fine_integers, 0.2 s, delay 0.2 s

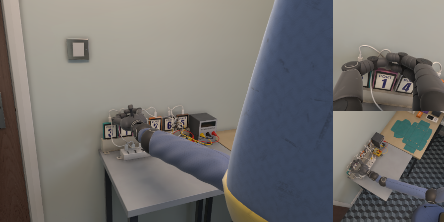R 1057 -386 171, 94 -35 -4, -34 -93 16, 0, tips 0 -11 159, 15 3 156, -15 15 162. Base. Camera 48 349 602, 67 -67 -31, -70 -72 4
105664,-38562,17128,20277,-2022,18977,0,0,-1122,15855,1517,307,15600,-1517,1524,16190,0,0,0

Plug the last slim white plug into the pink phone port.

105727,-38566,16678,20284,-2020,18968,0,0,-41,15163,1517,172,15524,-1517,12,15475,-3,0,-1
